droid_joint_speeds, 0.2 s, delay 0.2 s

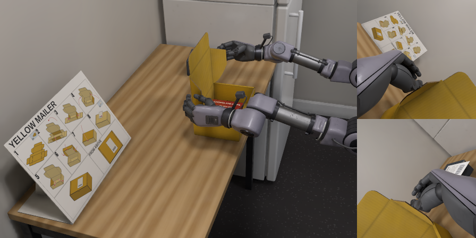R joints 7 -5 99 34 -21 53, 635 -166 1034, 66 75 0, 75 -66 0, 10, tips 14 34 124, 22 59 126, 5 60 126, -12 60 121, -31 61 109. L joints 7 -6 100 30 -20 56, 632 169 1035, 68 -74 0, -74 -68 0, 9, tips 15 -35 124, 22 -59 126, 5 -59 125, -12 -60 122, -31 -61 110. Torso joints 592. Base. Camera 200 1329 1809, 32 -76 -57, -94 -35 -7

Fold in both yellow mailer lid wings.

[-0.04, -0.06, 0.04, -0.04, -0.01, -0.02, 0.87, 0.005, -0.003, 0.005, 0.000, 0.000, 0.000, 0.000, 0.000, 0.000, 0.000, 0.000, 0.000, 0.000, 0.000, 0.000, -0.04, -0.03, 0.08, 0.06, -0.07, -0.09, 0.87, 0.000, 0.000, 0.000, 0.000, 0.000, 0.000, 0.000, 0.000, 0.000, 0.000, 0.000, 0.000, 0.000, 0.000, 0.000, 0.000, 0.000, 0.000, 0.00]
